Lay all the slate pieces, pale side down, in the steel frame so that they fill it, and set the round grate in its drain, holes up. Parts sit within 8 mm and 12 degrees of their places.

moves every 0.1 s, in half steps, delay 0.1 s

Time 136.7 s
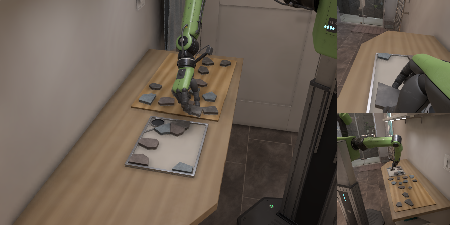C532 R524659513534591478446500416023t515521624i515572625m506545563r490543555e538561591

B500500524
hold
R500502503
hold
hold
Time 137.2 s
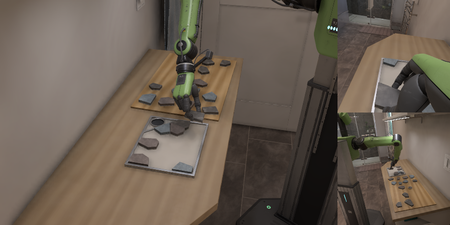C532 R525660507535591480451500413023t515521624i515572625m506545563r490543555e533561583

hold
hold
R501496496
R501492493500498500500
hold
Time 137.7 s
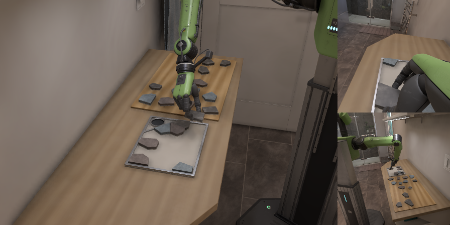C532 R525659506535591480451500413023t515521624i515572625m506545563r490543555e533561583

hold
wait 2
R500502500
R500516500e500518500
R501534498e500534500
R500550497e502546501
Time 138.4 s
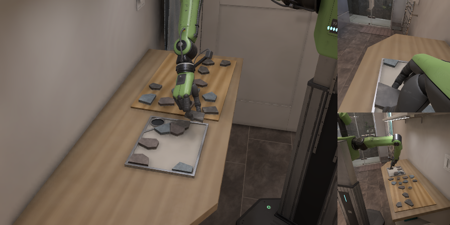C532 R525660506536591481452500412023t515521624i515572625m506545563r490543555e532562582

R498556499e502550501
R500556497e502550504
R500554497e502548501
R500546494e500544500
R497532495e498536496
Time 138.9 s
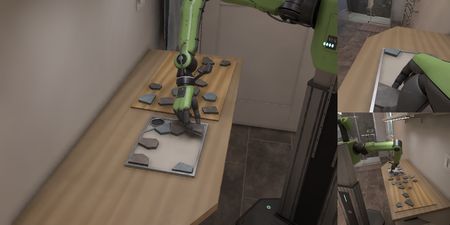C532 R525673506535592481451500413023t515521624i515572625m506545563r490543555e533574583

hold
hold
hold
hold
hold
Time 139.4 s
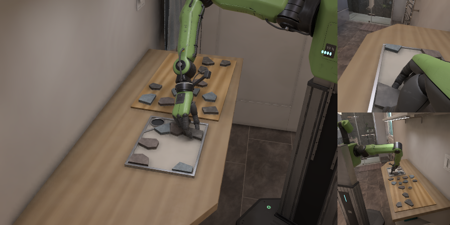C532 R525677506536591480452500412023t515521624i515572625m506545563r490543555e532579582

R502500504498498499500
R503500505498496496500
hold
R502502501t502513498i502487498
Rt500504499i500496499
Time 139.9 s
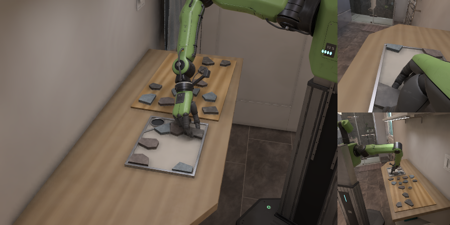C532 R525677507537591480453500412023t515521624i515572625m506545563r490543555e532579582

Rt500499500i500501500
Rt500498500i500502500
Rt500497500i500503500
Rt500496500i500504500
Rt500496500i500505500m500499505r500498504
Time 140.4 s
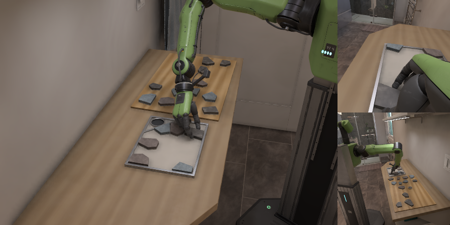C532 R525677507538591480453500412027t515518624i515574625m506545563r490543555e532579582

Rm500498507r500497506
Rm500499509r500498508
Rm500500506
Rm500501504r500500505
hold
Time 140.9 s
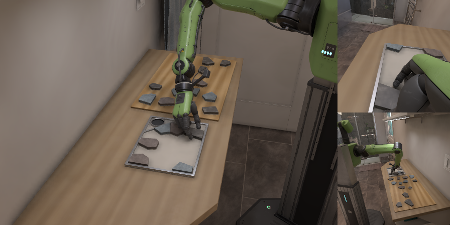C532 R525677507538591480453500412032t515514624i515579625m506543572r490541563e532579582

Rm500500502
Rm500500501
hold
R500498500
R500490500e500490500
R500474500e500476500
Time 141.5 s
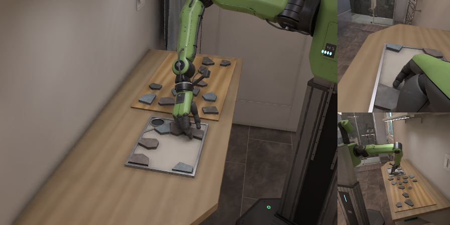C532 R525677507538591480453500412032t515514624i515579625m506544574r490540566e532579582

R501456498e500460500
R503446500e498452499
R502442501e498450499
R500446503e498452499
R500456503e502456501
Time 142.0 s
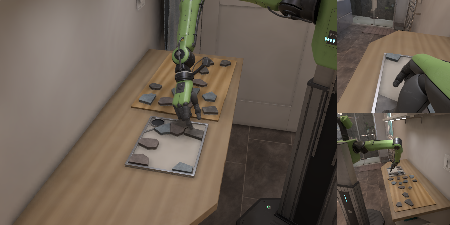C532 R525665506538590480454500411032t515514624i515579625m506544574r490540566e532569582

R502472504e502470504
hold
hold
hold
hold
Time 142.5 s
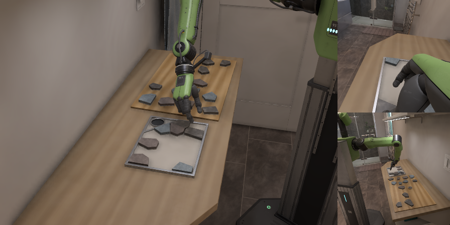C532 R525661507538591480453500412032t515514624i515579625m506544574r490540566e532563582

hold
B500500496
B500500484
B500500465
B500500448
R502500504 B500500436
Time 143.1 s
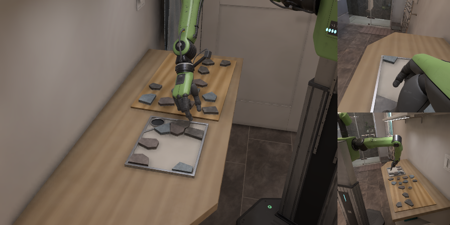C532 R525661511537591479450500414032t515514624i515579625m506544574r490540566e535562587

B500500431
B500500431
B500500437
B500500449
B500500465
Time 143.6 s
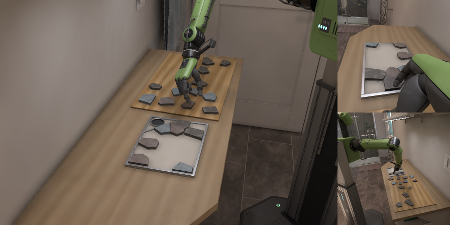C532 R527661541531591471431500428032t515514624i515579625m506544574r490540566e555563611

B500500483
R498500496
R498498496
hold
hold
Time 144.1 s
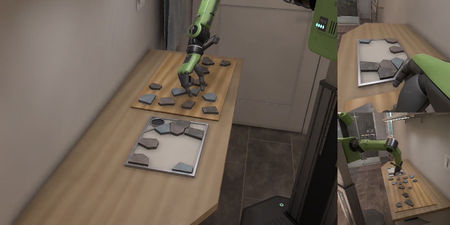C532 R528661548529591469426500433032t515514624i515579625m506544574r490540566e561563617

hold
R510500495502486507500t500499500i500501500
R519500490507470514500
R527502486510456522500
R531502485512446526500
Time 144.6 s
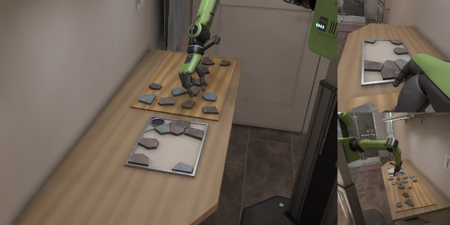C532 R530661547527592473433498426033t515514624i515580625m506544574r490540566e560562616

R536502483511442528500
R536504486511442528500
R534504487508440528500
R533504489509442526500
R529504491507450522500
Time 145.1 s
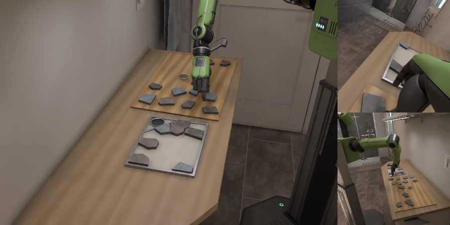C532 R538662544512599492479495402033t515513624i515580625m506544574r490540566e553556610

R522504493504460517500
R511502496502478510500
hold
hold
hold
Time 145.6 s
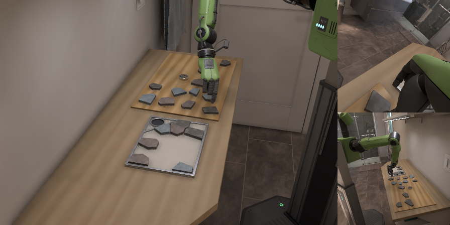C532 R542663543500600498508498400033t515513624i515580625m506544574r490540566e549554605

R500504500
R501518498e500518500
R501534498e500536500
R500548500e500546500
R498552499e500548500
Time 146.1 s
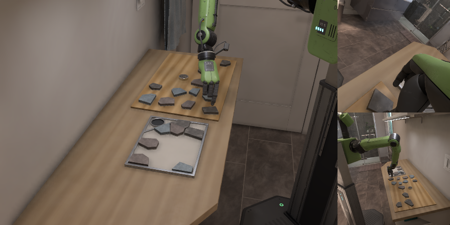C532 R543666543500600498508498400033t515513624i515580625m506544574r490540566e549557605

R498548499e500546500
R500534497e498536499
R500516497e498518499
hold
hold
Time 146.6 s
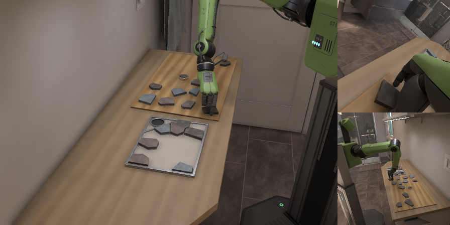C532 R542676543500600498508498400033t515513624i515580625m506544574r490540566e549567605

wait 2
Rt500504500i500496500
Rt500505500i500495500
Ri500495500
Rt500504500i500495500
Rt500504500i500495500
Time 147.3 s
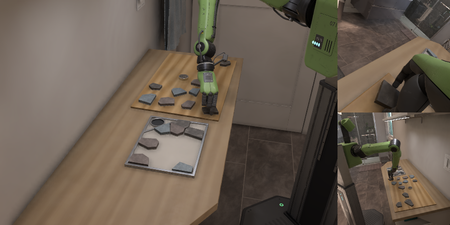C532 R543676543500600498508498400027t515517624i515576625m506544574r490540566e549567605

Ri500495500
Rt500503500i500494500
Rt500502500i500496499
Rt500509499i501491498m500500498r500500498
Rt501516497i502485496m500500497r500500497
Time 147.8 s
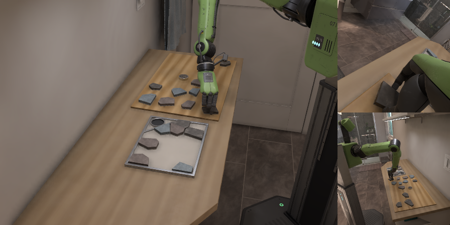C532 R543676543500600498507498400023t515520624i515571626m506544574r490540566e549567605

Rt501518496i502484496m500500497
Rt501518496i502483496m500500497r500500497
Rm500500497r500500497
Rt502517496m500500497
Rm500500497r500501497
R500498500
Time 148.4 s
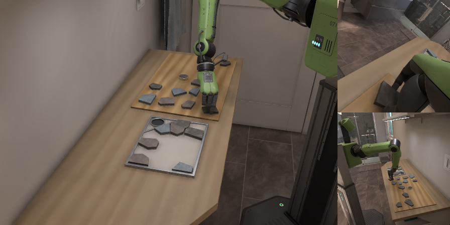C532 R542676543500600498508498400021t515521624i515570625m506544569r490541561e549567605

R500488500m500500497r500501497e500490500
R500474500e500474500
R500460500t501517496m500500497r500501498e500462500
R500456500e500458500
R500466500e500466500
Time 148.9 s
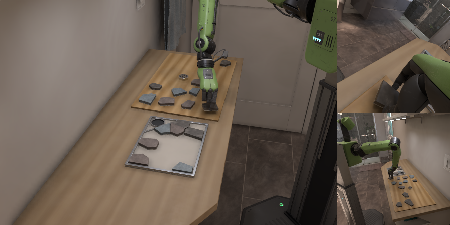C532 R542670543500600498508498400021t515522624i515571625m506544564r490542557e549560605

R502484501m500501499r500501499e500484500
hold
hold
R500500497
hold
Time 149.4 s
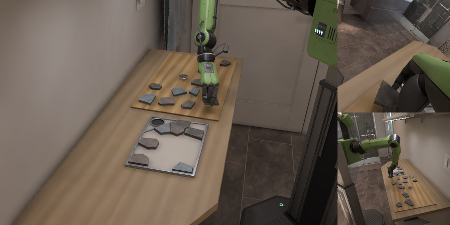C532 R542667543500600498507498400021t515522624i515571625m506545563r490543556e549558605

B500500501
B500500511
B500500529
B500500545
R498498496500498500500 B500500549
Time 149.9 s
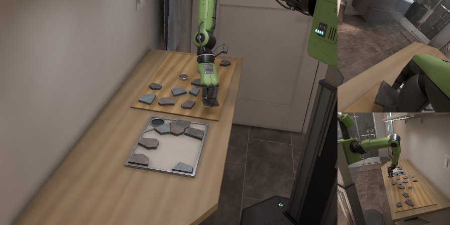C532 R542667540500600498511498401021t515522624i515571625m506545563r490543556e546558602

B500500540
B500500522
hold
R502500504
hold
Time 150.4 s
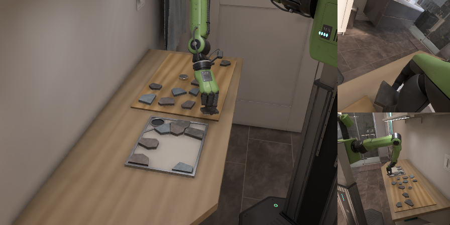C532 R540667528501600498523498403021t515522624i515571625m506545563r490543556e537558590

hold
hold
R501500498
hold
hold
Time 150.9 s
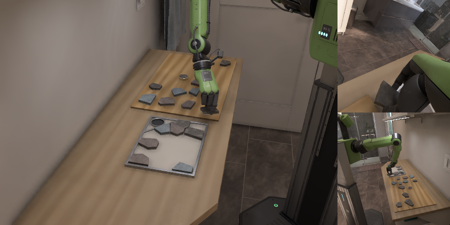C532 R540667528500600498522498403021t515522624i515571625m506545563r490543556e537558590

hold
R493490489500512500500
R484480479501524498500t500517496i503482495
R476470469503536500500
R469464466503544500500
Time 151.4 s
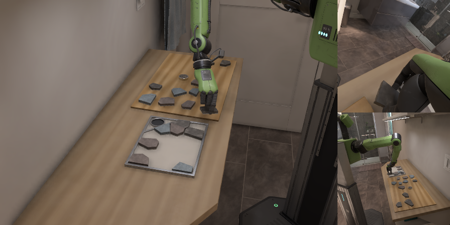C532 R538665526501600498514498401021t515522624i515571625m506545563r490543556e538557591

R467458464500548500500
R468458467499548502500
R474464475499540502500
R479472482497532500500
R488484490497518500500
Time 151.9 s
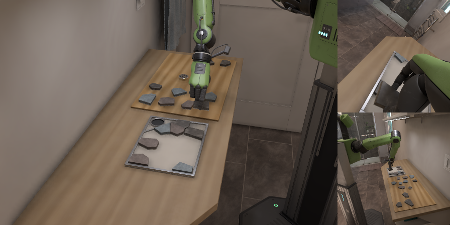C532 R531656518500600499475499403021t514522624i515570625m506545563r490543556e538551589

hold
R500498500
hold
R501500498
R501508498e500510500
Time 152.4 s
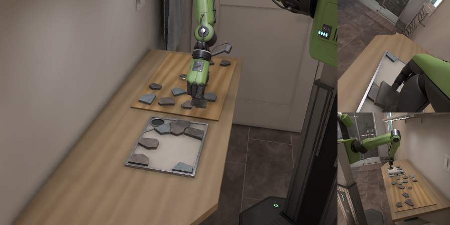C532 R529653517500600498468498405021t514522624i515570625m506545563r490543556e538550589

R500524500e500524500
R500542500e500540500
R500554500t503517496i502483496e500548500
R500556497e500550500
R500554497e500548500
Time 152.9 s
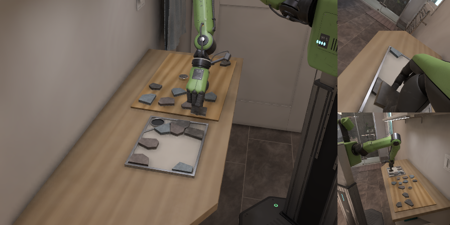C532 R529663517500600498468498405021t515522624i515570625m506545563r490543556e538558589

R500552494e500546500
R500550494e500546500
R500540494e500542497
R500524494e498526496
hold
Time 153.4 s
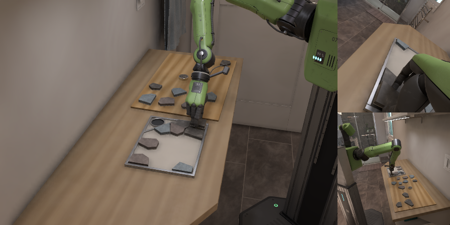C532 R529674517500600498468498405021t516522624i515571625m506545563r490543556e538570589

hold
hold
hold
hold
R498500499
R498498499
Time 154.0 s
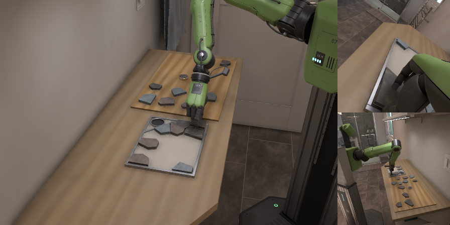C532 R529674517500600498468498405021t516522624i515571625m506545563r490543556e538571589

hold
R498500499t500513497i501487497
Rt500504499i500495499
R500500500t500499500i500501500
Rt500498500i500502500
Rt500497500i500504500
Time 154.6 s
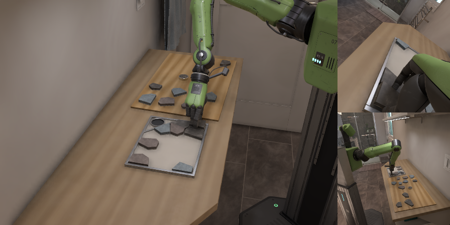C532 R529674517500600498468498405023t515520624i515571625m506545563r490543556e538571589

Rt500496500i500504500
Ri500505500m500499505r500498504
Rm500498507r500499505
Rm500499509r500499505
Rr500499506
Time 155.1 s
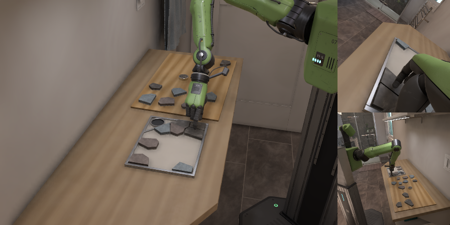C532 R529674517500600498468498405029t515516624i515577625m506543567r490542559e538571589

Rm500501504
Rr500499504
hold
Rm500500501
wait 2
R500490500e498488499
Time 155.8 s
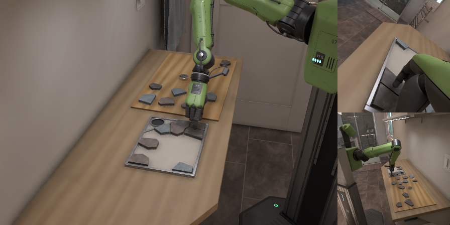C532 R529674517500600498468498405030t515516624i515578625m506544574r490541566e538571589

R500474500e498472499
R502462501e500462500
R502464501e500464500
R502478501e500478500
hold
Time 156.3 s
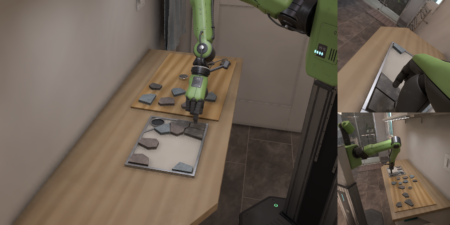C532 R529667517500600498468498405030t515516624i515578625m506544574r490541566e538564589

hold
hold
hold
R476502506497498497500t500499500i500502500
R449504517495496493500
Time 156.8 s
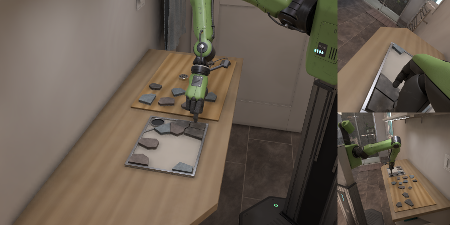C532 R527667517500600497468498405030t515516624i515578625m506544574r490541566e538564589

R422504533492494491500i500501500
R409500548492492491500
R406494567491494489500t500499500
R412490582492494488500
R423492597493496489500
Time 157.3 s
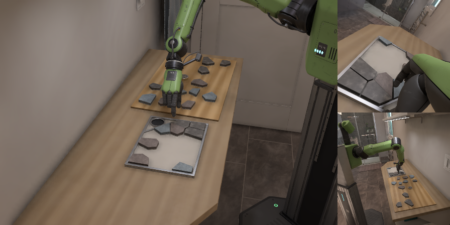C532 R508667529509599491473493404032t515515624i515579625m506544574r490541566e539566592

R435492607498498490500
R448494613501498490500
R458492617502498491500
R467490622504500493500
R474484623505502494500
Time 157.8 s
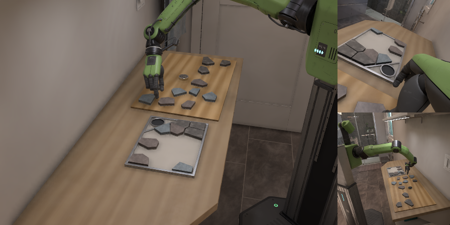C532 R493664561518598489474494404032t515514624i515579625m506544574r490541566e542573596

R478478621507502495500
R484474618507502498500
R491472600507502498500
R498476577506502500500
R499486541
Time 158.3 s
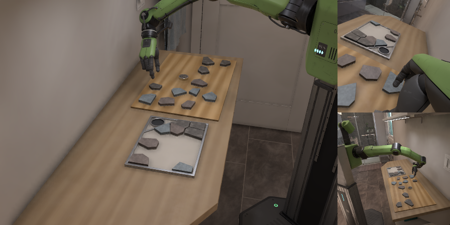C532 R489659586520598493472499404032t515514624i515579625m506544574r490541566e543577598

hold
R500500500
hold
hold
R500508500e498510499
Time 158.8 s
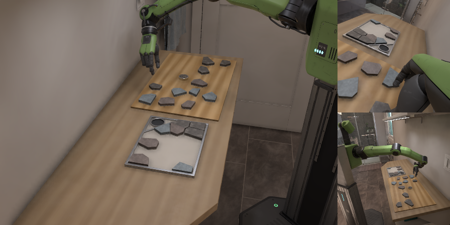C532 R489658590520598494472500404032t515514624i515579625m506544574r490541566e543578599

R500524500e498526499
R498542499e500540500
R498554499e500548500
R500558500e500550500
R500552500e500548500
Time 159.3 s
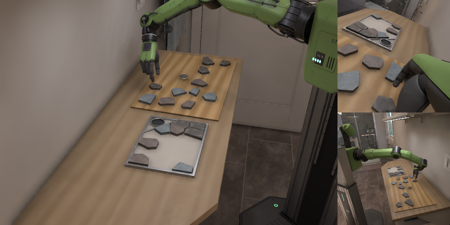C532 R489667590519598494472500404032t515514624i515579625m506544574r490541566e543585599

R500546500e500546500
R497536500e498544499
R497522500e498530499
hold
R501498498
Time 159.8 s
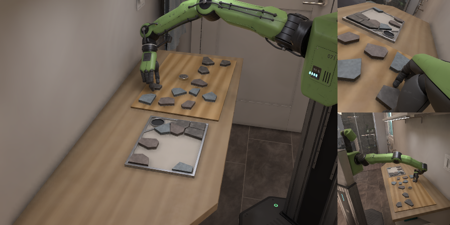C532 R489676590520598494472500404032t515514624i515579625m506544574r490541566e543596599

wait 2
Rt500501500i500499500
Rt500505500i500495500
hold
Rt500505500i500495500
Rt500504500i500495500
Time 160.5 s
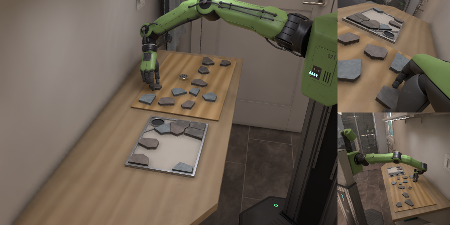C532 R489676590520598494472500404027t515517624i515576625m506544574r490541566e543596599

Rt500504500i500495500
Ri500495500
Rt500501500i500498500
Rt500506499i501493499m500500499r500500499
Rt501512498i502488497m500500497r500500497
